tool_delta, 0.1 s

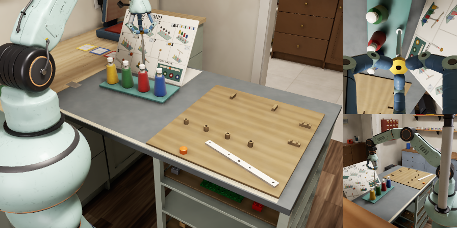R -134 463 1397, 1 100 0, 75 0 66, 22, tips 0 -21 132, 16 8 132, -15 8 132. Base. Camera 707, -1 53 85, 100 2 0

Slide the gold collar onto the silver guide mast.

R500500500500500500485t500507497i492495495m508495495
